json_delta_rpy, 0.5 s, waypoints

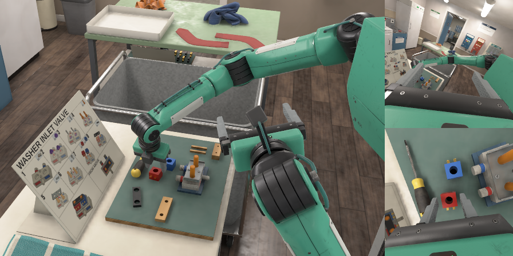R 623 -400 67, -17 -25 -95, -83 55 0, 49. L 518 124 595, -14 -99 -7, -97 12 21, 110. Base. Camera 786 742 1028, -20 -80 -57, -98 22 4

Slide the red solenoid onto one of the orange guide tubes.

{"right": {"position": {"x": 0.2, "y": 0.0, "z": -19.7}}, "left": {"position": {"x": 0.3, "y": 0.1, "z": -0.1}}, "base": {"forward": 0.0, "left": -0.1, "turn_left": 0.0}}
